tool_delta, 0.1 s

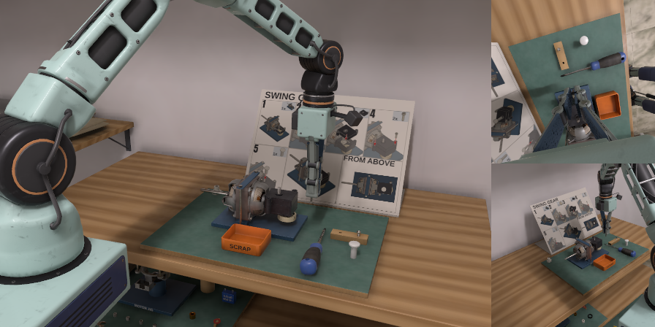R 148 403 970, 0 100 -1, -37 -1 -93, 8. Base. Camera 533, 0 34 94, 100 0 0

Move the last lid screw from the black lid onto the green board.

R542492526501501500492 B500500500
